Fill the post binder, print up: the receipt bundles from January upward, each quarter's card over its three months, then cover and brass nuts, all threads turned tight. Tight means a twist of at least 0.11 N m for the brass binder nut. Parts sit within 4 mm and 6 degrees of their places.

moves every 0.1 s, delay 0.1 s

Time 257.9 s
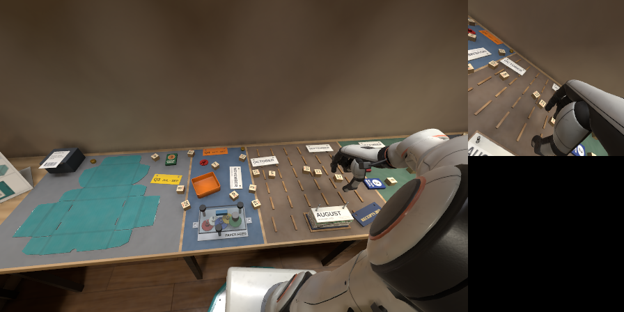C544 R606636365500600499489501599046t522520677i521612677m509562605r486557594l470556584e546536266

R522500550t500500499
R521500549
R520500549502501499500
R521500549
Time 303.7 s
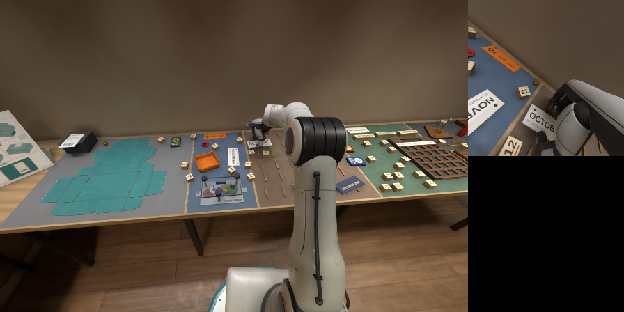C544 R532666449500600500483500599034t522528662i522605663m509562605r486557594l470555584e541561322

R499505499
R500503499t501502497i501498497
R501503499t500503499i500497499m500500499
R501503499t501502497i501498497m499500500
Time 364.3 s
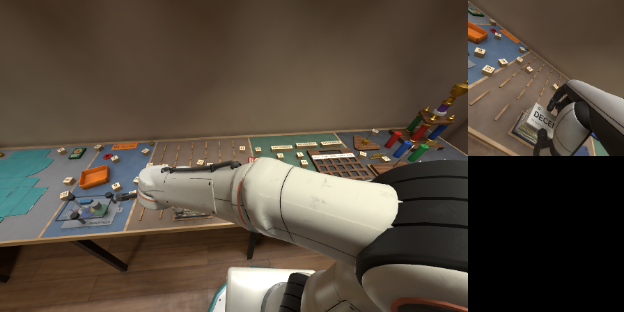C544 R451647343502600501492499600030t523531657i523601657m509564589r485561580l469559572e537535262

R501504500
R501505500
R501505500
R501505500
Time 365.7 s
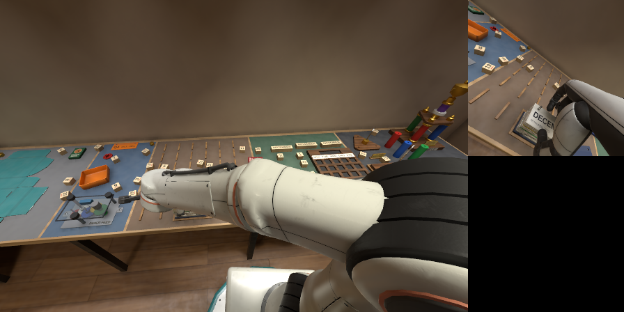C544 R451649343502600501492499600032t522530659i523603660m509564589r485561580l469559572e536535262

R501487500t497500501m500499508r500497509l500498504
R501481500500499501500t498500501m500500508r500499507l501497508
R501479500m500500509r500499504
R502482500499500501500t503499500m500500508r500500503l501500504
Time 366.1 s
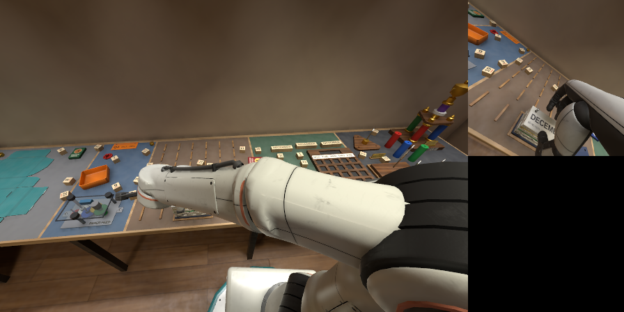C544 R451643343501600501491499600034t519529662i522604663m509563597r485559587l469556579e540535260

R501489500m500499506r500500503l501500502
Ri500501500r500500503l501500503
Rm500500501r500500503
Rl500500502
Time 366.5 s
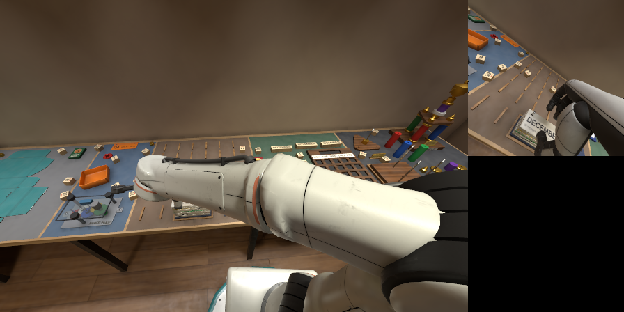C544 R451639343500600500492500600034t522528662i522605663m509561605r486559591l470556583e541535260

Rr500499502
B499504500
Rr500499501 B499510500
B498518500
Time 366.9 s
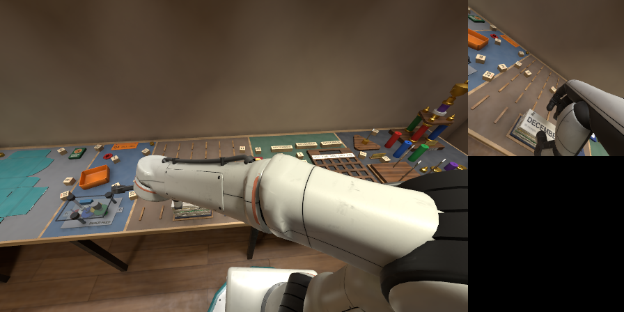C544 R451639343500600500491500600034t522528662i522605663m509562605r486558593l469556584e540535260

B497525500
B496532500
B495538500
B494545501
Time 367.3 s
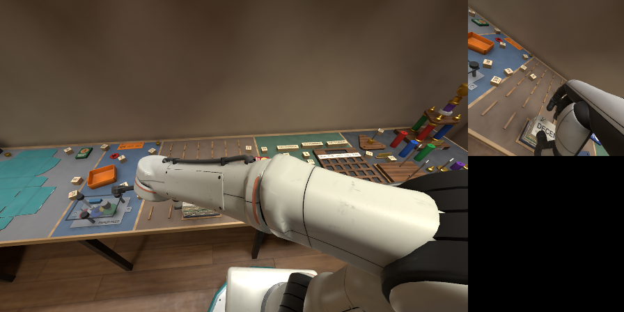C544 R451639343500600500491500600034t522528662i522605663m509562605r486557593l469556584e538535259

B494549501
B494554500
B493559500
B492563501
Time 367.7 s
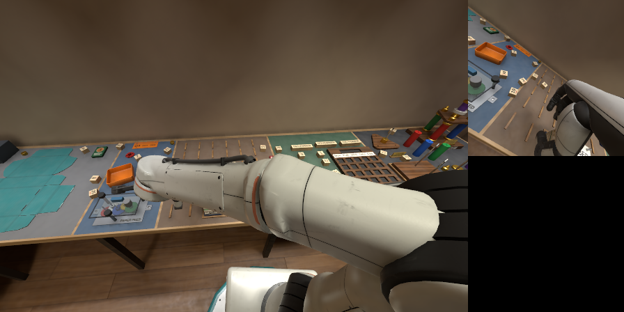C544 R451639343500600500491500600034t522528662i522605663m509562605r486557593l469556584e537535259

B491566501
B491568500
B491568500
B491571501
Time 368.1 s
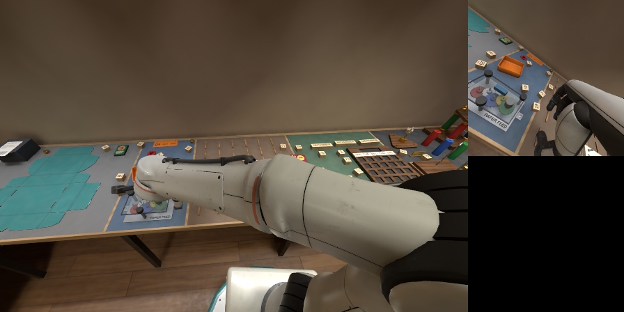C544 R451639343500600500492500600034t522528662i522605663m509562605r486557593l469556584e537535259

B491570501
B492569500
B492568500
B492565501
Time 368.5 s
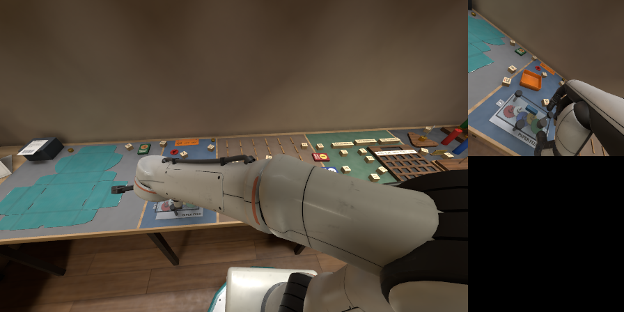C544 R451639343500600500492500600034t522528662i522605663m509562605r486557593l469556584e537535259

B492562501
B492560500
B493554500
B494549500
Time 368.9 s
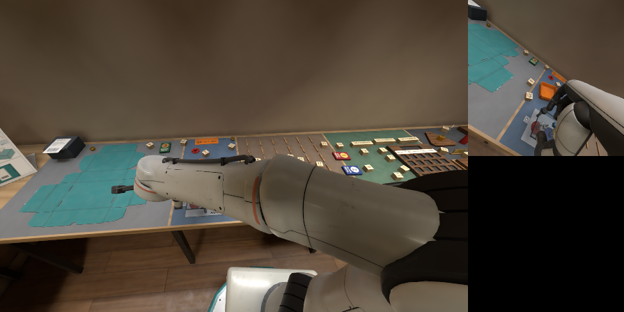C544 R451639343500600500492500600034t522528662i522605663m509562605r486557593l469556584e538535259

B495544500
B495539500
B496533501
B497526501
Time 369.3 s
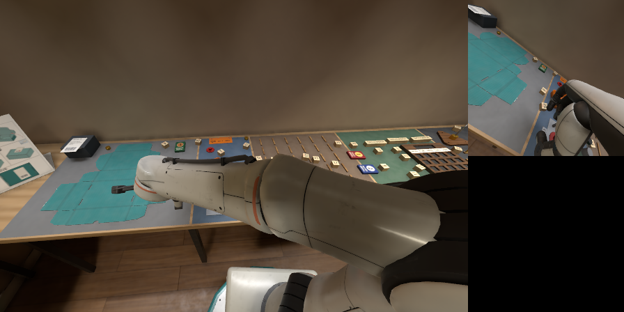C544 R452639343500600500492500600034t522528662i522605663m509562605r486557593l469556584e540535259

B498519500
B498511500
hold
hold
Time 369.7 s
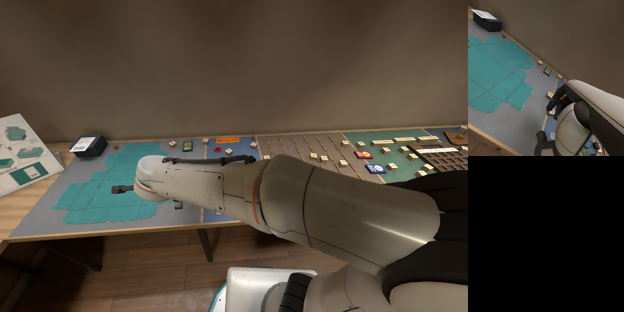C544 R452639343500600500492500600034t522528662i522605663m509562605r486557593l469556584e541535259

hold
hold
hold
R506500509t499496508i499505510
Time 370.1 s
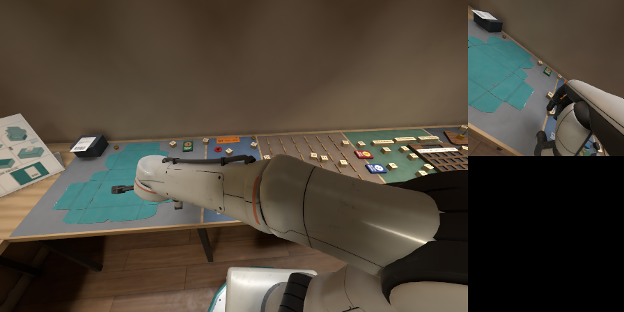C544 R451639343500600500492500600034t522528662i522605663m509562605r486557593l469556584e541535260

R512500520t499492514i499507514
R517501531t503494512
R520501538t502497506
R523502543t499499502
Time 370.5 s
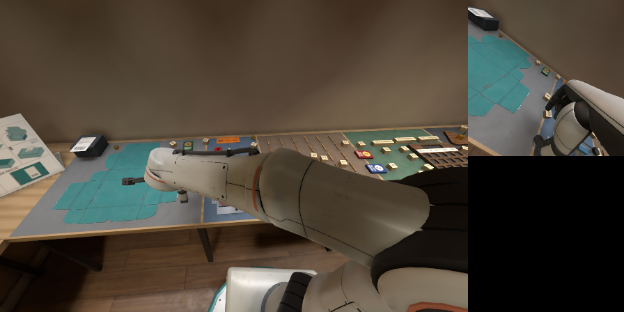C544 R457640353500600499491501600046t523521675i521613677m509562605r486557593l469556584e539535261

R524501546t499500500
R525501546501500500500t498500500
R525501547l501500500
R525501547502500500500
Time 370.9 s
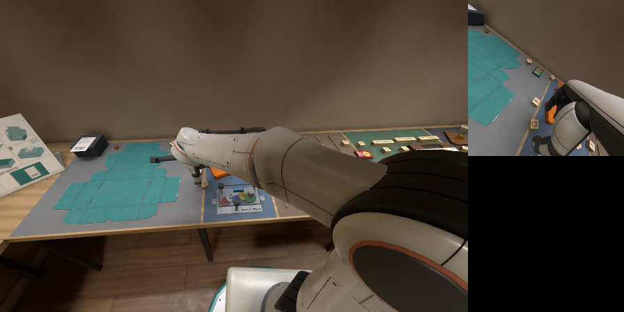C544 R467641373500600498491502600045t522521676i521612677m509562605r486557593l469556584e534536268

R525501547
R525501546t501500500
R525501546
R526501547501500500500
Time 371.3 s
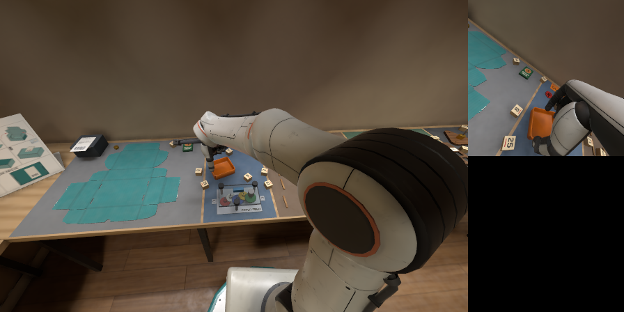C544 R477642394500600499491501600045t521521676i521612677m509562605r486557593l470556584e530538279

R526501547
R525501547502499500500
R524501545
R525501546
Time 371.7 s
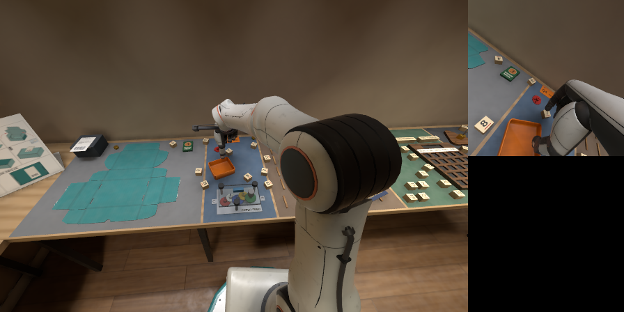C544 R488643415500600499489501599045t522521676i521612677m509562605r486557593l470556584e529543293

R525501546
R524501546
R524501545
R523503542
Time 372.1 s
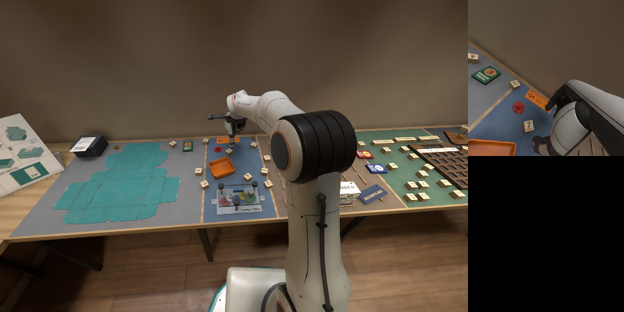C544 R498645435500600498489502599045t522521676i521612677m509562605r486557593l470556584e530551309

R519506537
R513510526
R507512512
R503508504
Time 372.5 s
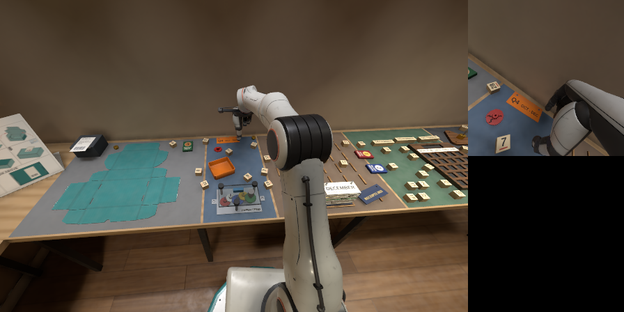C544 R505649449500600499489501599045t522521676i521612677m509562605r486557593l470556584e531558318

hold
hold
hold
hold
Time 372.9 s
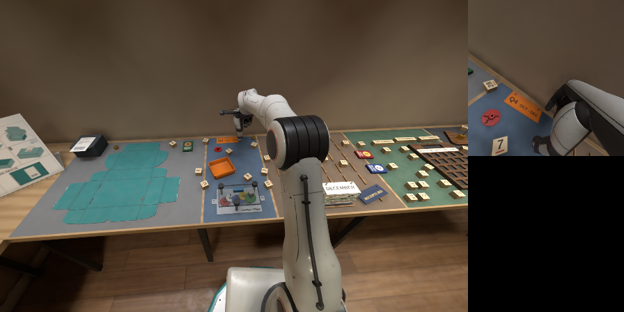C544 R506650450500600500489500599045t522521676i521612677m509562605r486557593l470556584e531558318

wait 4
R501498499
hold
hold
hold
R495499499497500500500t499494500i500506501
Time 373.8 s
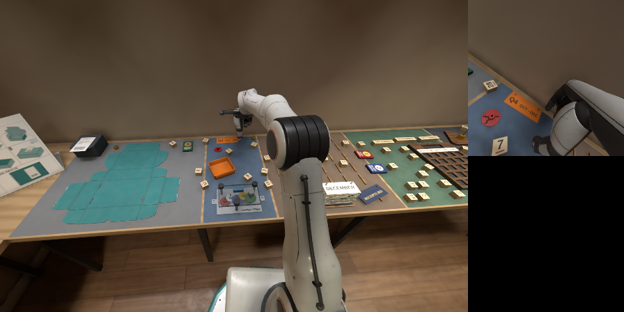C544 R506650450500600500489500599045t522521676i521612677m509562605r486557593l470556584e531558318

R487500500493500499500t499491500i500508501
R479502500489500499500t500492501i500507501
R475504500486500499500
R478512500488500499500
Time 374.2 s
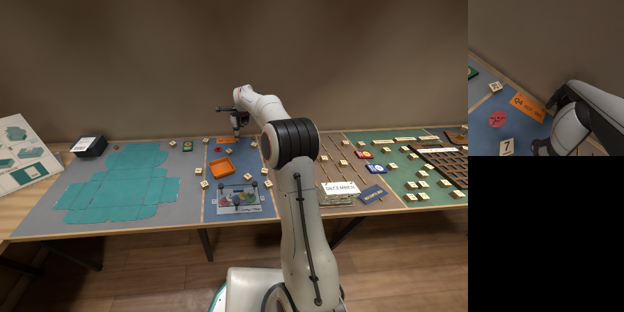C544 R499651449501599487490513599058t521512677i521620678m509562605r486557593l470556584e526567326

R484521499491500499500
R492523499
R498518499
R501509499
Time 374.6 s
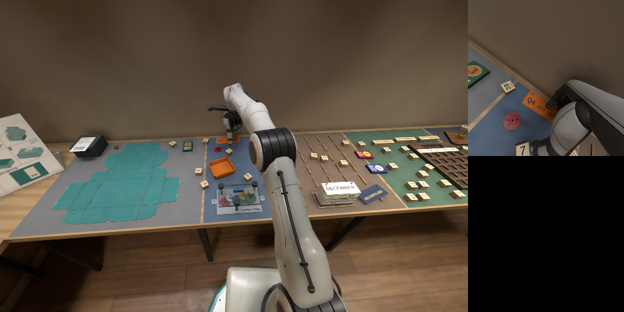C544 R493660448503597476490524596059t522512677i521621678m509562605r486557593l470556584e523576332

R501502499500500500500
hold
hold
hold
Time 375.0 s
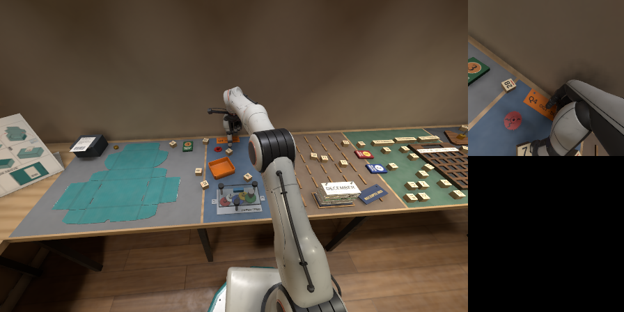C544 R493661448503597476490524596059t522512677i521621678m509562605r486557593l470556584e523576332

R501500499
R501502498
R501504498
R501504498
R501503499
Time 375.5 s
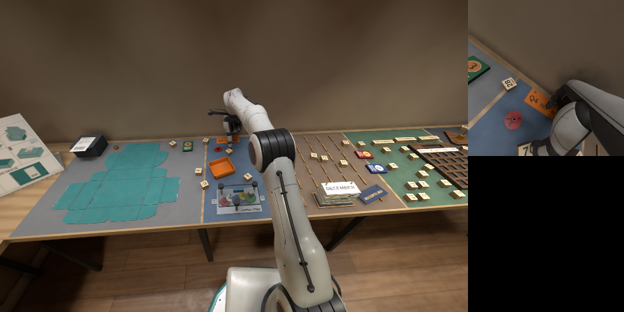C544 R493663448503597476490524597058t522512677i521620678m509562605r486557593l470556584e523576332

R501499499
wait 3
Ri501501500
hold
hold
R501500499i500501500
R504501496
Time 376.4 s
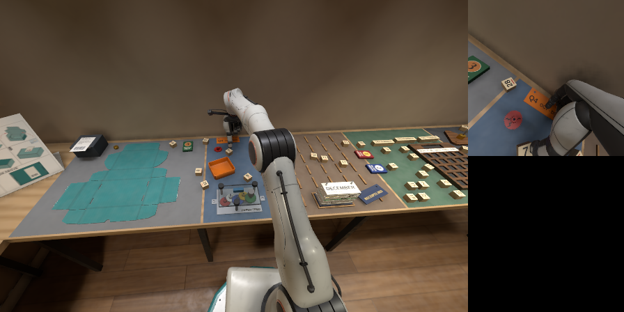C544 R493663448503597476490524597059t521512677i522621678m509562605r486557593l470556584e523576332

R510501490
R515501486
R516501485i499500500
R516501484
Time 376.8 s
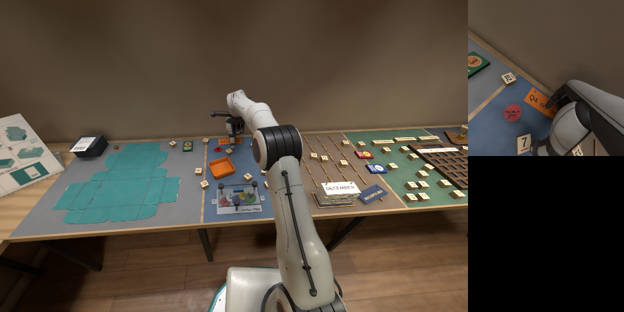C544 R498663444503597477490523597059t522512677i522622678m509562605r486557593l470556584e526570328

R516501484499500500500i499499500
R516501485
R515501486
R511501489i500498500
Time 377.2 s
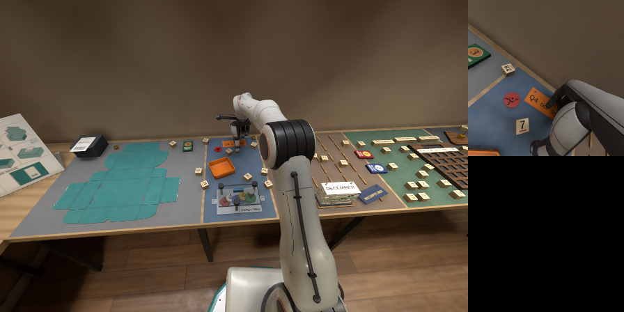C544 R504663439502597477489523597059t521512677i521622678m509562605r486557593l470556584e529563323

R506501494
hold
hold
R501498498500500500500
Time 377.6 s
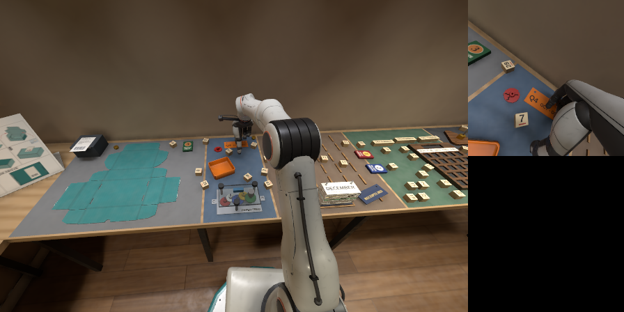C544 R505663437502597477490523597059t521512677i521621678m509562605r486557593l470556584e529562322

R501496498499500500500i500498500
R501494499i500499500
R501493500500500500500t500502500i500497500
R499494505504500500500t500507500i500492498
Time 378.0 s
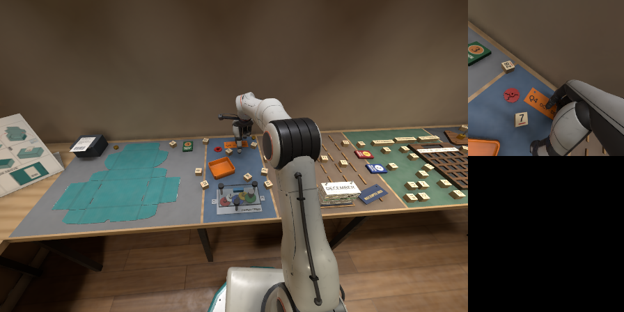C544 R505661437502597476490524597058t522512677i521619678m509562605r486557593l470556584e530562322

R496495511507500500500t500510497i500488489
R495500513508500501500t500510492i501490488
R496506513509500501500t500510485i500495491
R496511512509500501500t501506496i500499502
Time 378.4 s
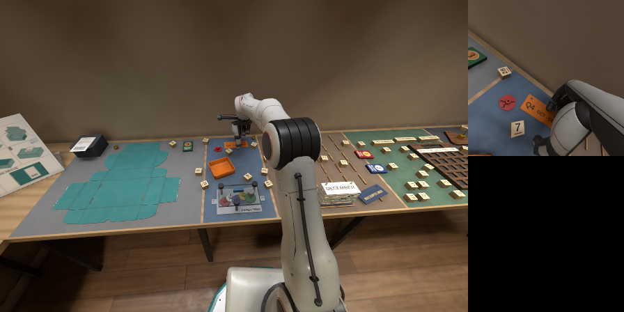C544 R503662444502599488489512599038t522525669i522606666m509562605r486557593l470556584e529562322

R496514510508500501500t501510505i501488498m500500497r500500497l500500498
R496516509507501501500t502506499i503489490m500500501r500500501l500500501
R497514507506501501500t501504486i501499491m500500501r500500501l500500501
R499508504504500501500t499495491i499509500
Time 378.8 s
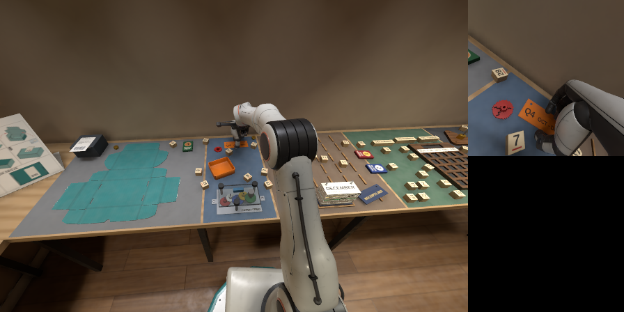C544 R502668448500600497490503599023t524535665i524596659m509562605r486557594l470556585e528563323

hold
R501499499501500500500
hold
R500499499t498500500
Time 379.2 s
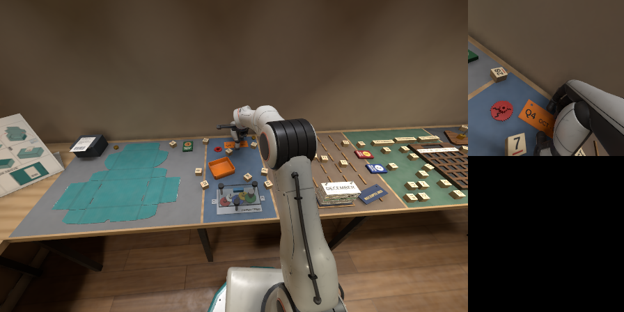C544 R502669449500600499490501599035t522528662i522605663m509562605r486557594l470556585e528563323

hold
Rt500500499
Rt501500500
Rt501500500
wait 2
R500500501
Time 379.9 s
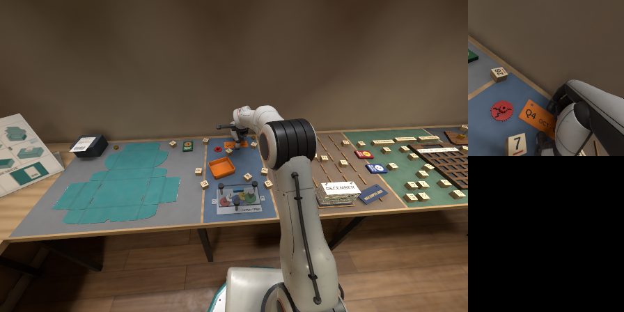C544 R501669449500600499490501599034t522528662i522605663m509562605r486557594l470556585e528563323

R500502502
R500502502
R501501500501500500500t500502497i500498497
R501502499t500503499i500497499m500500499r500500499l501500499
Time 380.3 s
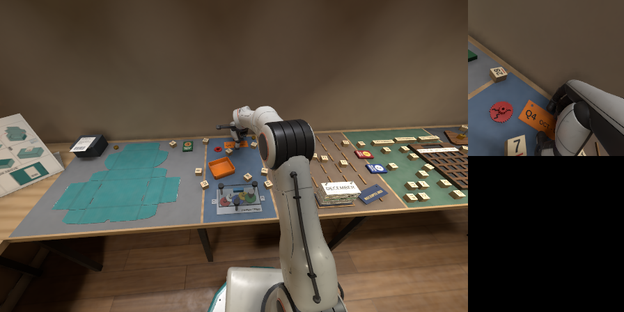C544 R501670450500600499490501599034t522528661i522604662m509562606r486557594l470556585e528564324

R500503499t501506499i501494499m500500496r500500496l501500497
R500503499t501508498i501492498m500499495l501501496
R501504499t501508498m500500495r500500496l501501496
Rm500500495r500500496l501501496
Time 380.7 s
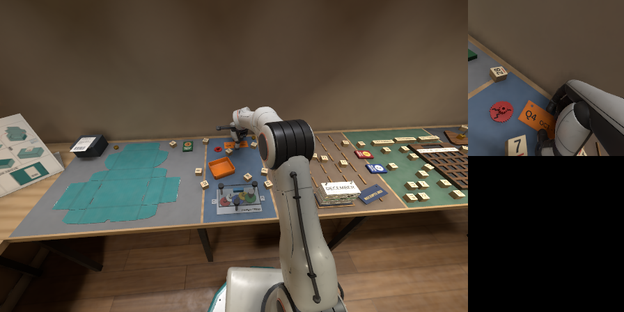C544 R501671450500600500490500599028t522532659i523600661m509561600r486557590l470556581e528565324

Rm500500496r500501496
Rt501507498m500500496r500501496l500501497
Rt501507497i501495498m500500496r500501496l500501497
Rm500500496r500501496l500501497
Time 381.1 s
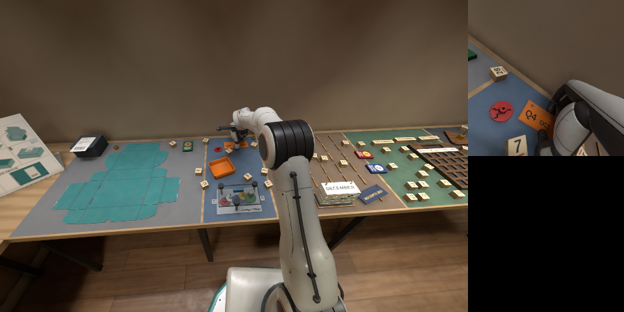C544 R501671450500600500490500599028t522531659i523600660m509562595r486558585l470558577e528565324

Ri501495498m500500496r500501496l500501497
Rm500501496r500501497l500501497
hold
Rt500508497i501495498m500502498r499502498
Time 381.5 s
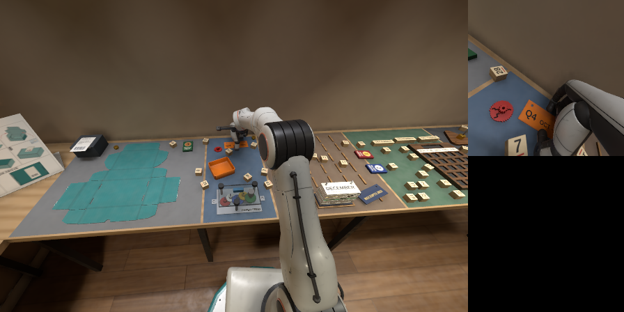C544 R501671450500600500490500599029t523531658i523600659m509563590r486559581l469559573e528565324

R501500499
R500499499
hold
R501498499
R501497499
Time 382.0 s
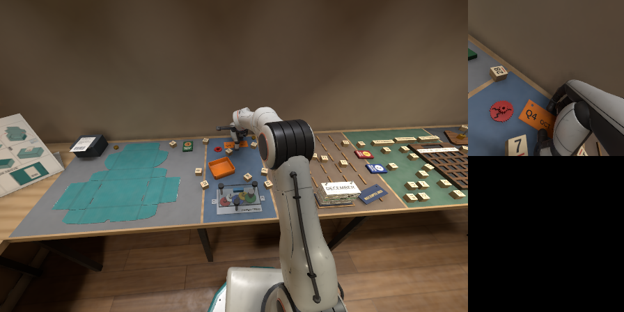C544 R501671450500600500490500599030t523532658i523601659m509564589r486560580l469559573e528565324

R501496499
R500495499
R500493499
R501491499
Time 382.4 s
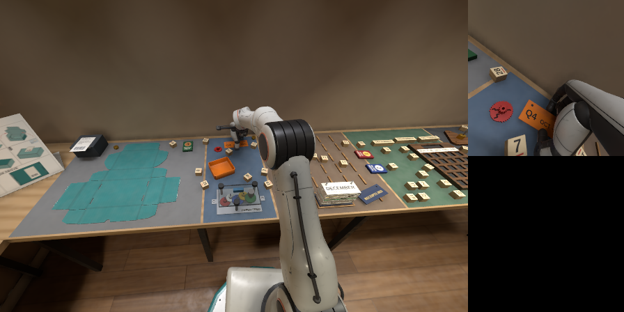C544 R501670450500600500490500599030t522532658i523601659m509564589r486560580l469559573e528564324

R501483499
R501474499
R501461500
R501451500
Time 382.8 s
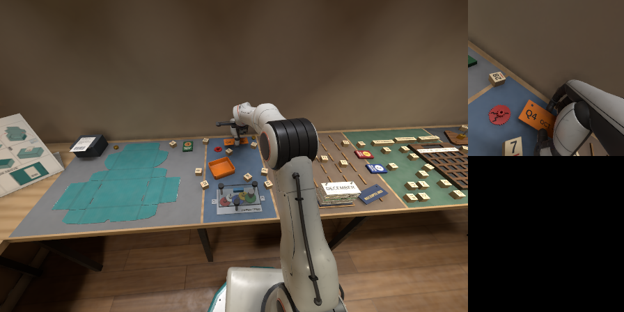C544 R501661450500600500490500599030t523532658i523601659m509564589r486560580l469559573e528561320

R502447499
R505447496
R520461486
R535476477
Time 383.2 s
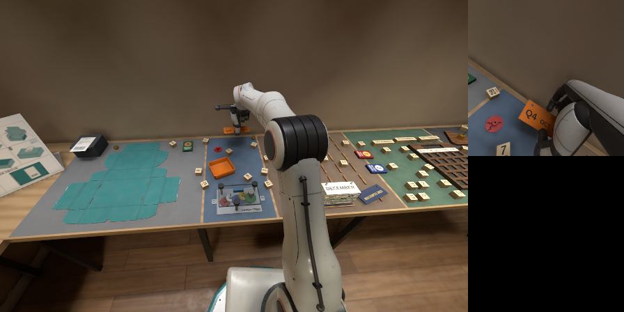C544 R505638448501600500490500599029t522532658i523601659m509564589r486560580l469559573e531555314

R544490471
R545496470499501500500
R546499469499501500500
R547499469
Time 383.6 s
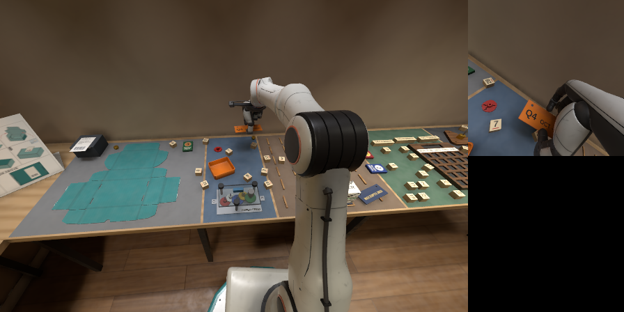C544 R522635437500600500490500600029t522532658i523601659m509564589r486560580l469559573e538546301

R548499468
R547499468
R547499468499501500500
R547499470i501493497r500501499
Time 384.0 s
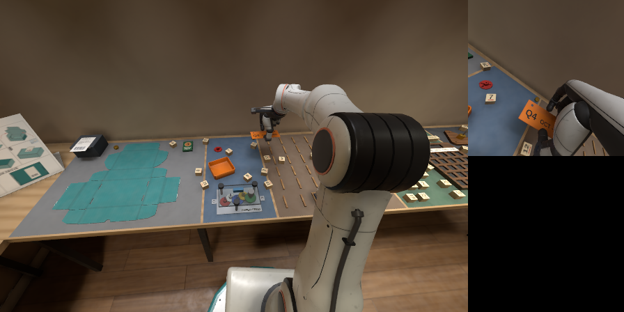C544 R542634423500600501491499600029t522532658i523601659m509564589r486560580l469559573e543541289

R546499470
R547499469
R548498468
R546498469499501499500
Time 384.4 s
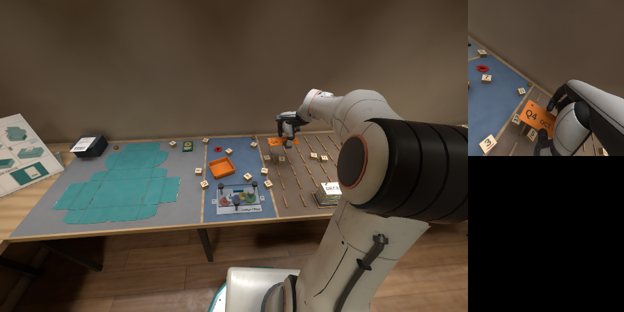C544 R562634410499600501491499600030t522532658i523601659m509564589r486561579l469559573e546538280

R547499469
R546499469
R546499469
R546499469
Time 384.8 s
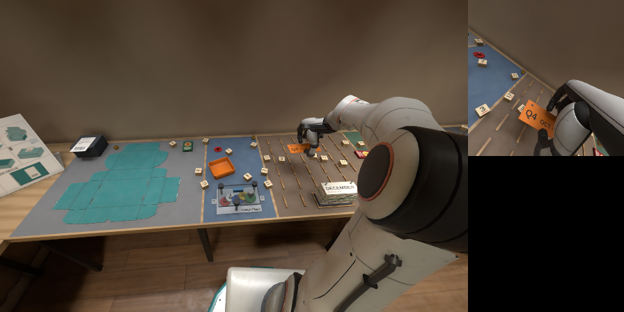C544 R583633397500600501492499600030t522532658i523601659m509564589r486561579l469559573e548537274

R546499470498501500500
R547499469
R547499469
R546499469
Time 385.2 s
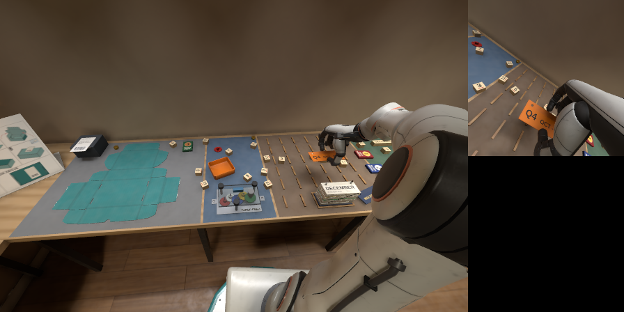C544 R603633384499600500493500600030t522532658i523601659m509564589r486561579l469559573e551537273

R544499471
R540499474499501499500
R531499480
R521500486
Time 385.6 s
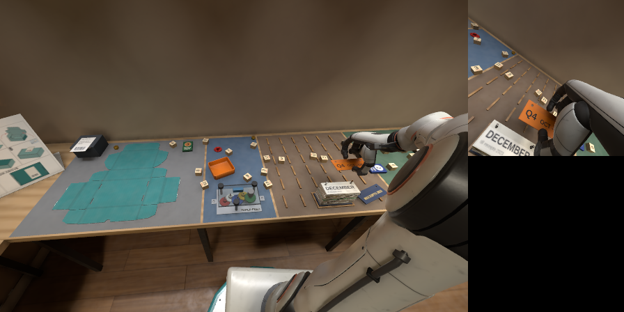C544 R622632372500600501493499600030t522532658i523601659m509564589r486561579l469559573e555538273

R511500493
hold
hold
hold
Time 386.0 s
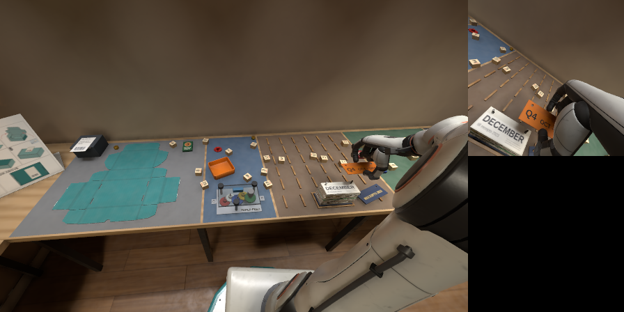C544 R626632369500600500494500600030t522532658i523601659m509564589r486561579l469559573e556538273

hold
hold
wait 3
R498500499
hold
